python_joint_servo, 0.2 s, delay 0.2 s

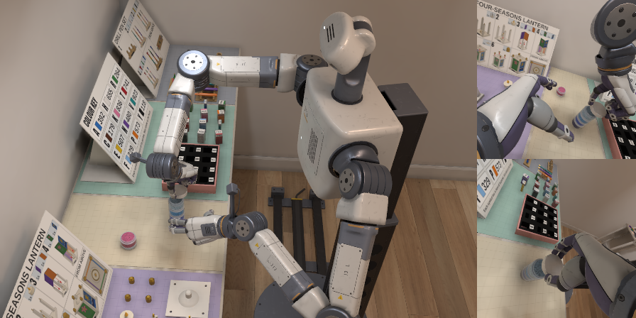R joints 90 17 -110 86 101 -106 -165, 480 -125 966, 0 0 -100, -59 -81 0, 42, tips 17 18 124, 24 74 125, 6 74 125, -10 43 56, -22 42 51. L joints 20 42 -48 131 14 -52 99, 462 30 1003, 15 -78 -60, -98 -19 0, 96, tips 15 12 123, 23 -106 124, 6 -106 125, -10 -40 66, -21 -39 60. Torso joints 776. Base. Camera 574 1041 2192, -17 -71 -69, -98 20 3
right.servo_j([1.577, 0.289, -1.928, 1.494, 1.764, -1.844, -2.887])
right.gripper.move(0.042)
right.move_thumb(0.017, 0.018, 0.124)
right.move_index(0.024, 0.074, 0.125)
right.move_middle(0.006, 0.074, 0.125)
right.move_ring(-0.010, 0.043, 0.056)
right.move_little(-0.022, 0.042, 0.051)
left.servo_j([0.348, 0.732, -0.836, 2.281, 0.245, -0.907, 1.737])
left.gripper.move(0.096)
left.move_thumb(0.015, 0.012, 0.123)
left.move_index(0.023, -0.106, 0.124)
left.move_middle(0.006, -0.106, 0.125)
left.move_ring(-0.010, -0.040, 0.066)
left.move_little(-0.021, -0.039, 0.060)
torso.move(0.776)
base.move(0.000, 0.000, 0.000)

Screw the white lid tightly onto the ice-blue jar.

right.servo_j([1.562, 0.283, -1.933, 1.469, 1.750, -1.836, -2.905])
right.gripper.move(0.027)
right.move_thumb(0.019, 0.053, 0.114)
right.move_index(0.022, 0.056, 0.120)
right.move_middle(0.006, 0.058, 0.120)
right.move_ring(-0.010, 0.043, 0.055)
left.servo_j([0.334, 0.705, -0.846, 2.253, 0.217, -0.893, 1.730])
left.gripper.move(0.089)
left.move_thumb(0.015, 0.001, 0.124)
left.move_index(0.023, -0.098, 0.125)
left.move_middle(0.006, -0.095, 0.125)
left.move_ring(-0.010, -0.040, 0.067)
left.move_little(-0.022, -0.039, 0.061)
